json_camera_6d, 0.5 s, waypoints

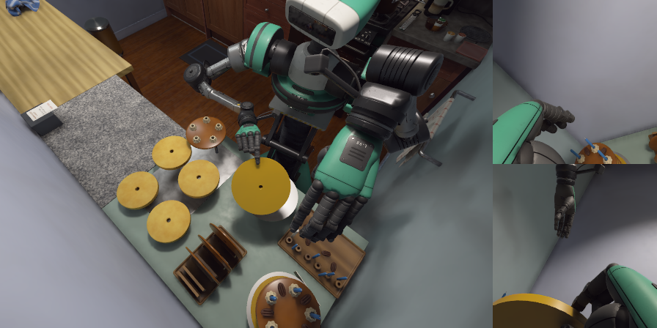R 34 -10 694, 13 98 -13, -7 -12 -99, 2, tips 16 34 124, 16 58 125, 7 45 63, -10 43 56, -22 42 51. L 105 58 382, -18 58 80, 42 -69 59, 96, tips 15 12 123, 21 -106 124, 4 -106 125, -13 -107 122, -28 -104 102. Base. Camera 887, 1 -50 -87
{"right": {"position": [0.034, -0.010, 0.694], "rotation": [0.989, -0.135, -0.057, -0.074, -0.124, -0.990], "gripper": 0.002, "thumb": [0.016, 0.034, 0.124], "index": [0.016, 0.058, 0.125], "middle": [0.007, 0.045, 0.063], "ring": [-0.010, 0.043, 0.056], "little": [-0.022, 0.042, 0.051]}, "left": {"position": [0.105, 0.058, 0.382], "rotation": [-0.891, -0.439, 0.115, 0.415, -0.688, 0.595], "gripper": 0.096, "thumb": [0.015, 0.012, 0.123], "index": [0.021, -0.106, 0.124], "middle": [0.004, -0.106, 0.125], "ring": [-0.013, -0.107, 0.122], "little": [-0.028, -0.104, 0.102]}, "base": [0.000, 0.000, 0.000]}

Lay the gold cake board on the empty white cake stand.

{"right": {"position": [0.075, -0.016, 0.768], "rotation": [0.954, -0.254, 0.163, 0.125, -0.160, -0.979], "gripper": 0.000, "thumb": [0.017, 0.049, 0.119], "index": [0.018, 0.045, 0.121], "middle": [0.007, 0.045, 0.063], "ring": [-0.010, 0.043, 0.056], "little": [-0.021, 0.041, 0.051]}, "left": {"position": [0.096, 0.064, 0.379], "rotation": [-0.895, -0.436, 0.091, 0.393, -0.677, 0.622], "gripper": 0.096, "thumb": [0.015, 0.012, 0.123], "index": [0.021, -0.106, 0.124], "middle": [0.004, -0.106, 0.125], "ring": [-0.013, -0.107, 0.122], "little": [-0.028, -0.104, 0.102]}, "base": [0.000, 0.000, 0.000]}
